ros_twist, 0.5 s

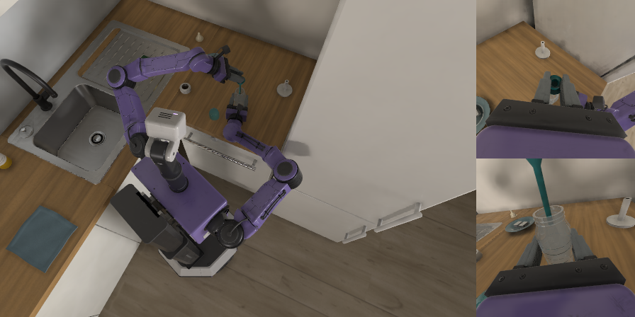R 547 186 972, 80 58 -14, 59 -81 0, 55. L 544 187 1125, 64 -48 -60, -61 -80 0, 22. Base. Camera -39 -360 2112, 29 27 -92, 70 -71 2

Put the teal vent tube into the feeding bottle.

right_twist: {linear: {x: 0.000, y: 0.000, z: 0.000}, angular: {x: 0.00, y: 0.00, z: 0.00}}
right_gripper: {position: 0.050}
left_twist: {linear: {x: 0.001, y: -0.001, z: -0.087}, angular: {x: 0.00, y: 0.00, z: 0.00}}
left_gripper: {position: 0.021}
cmd_vel: {linear: {x: 0.000, y: 0.000}, angular: {z: 0.000}}
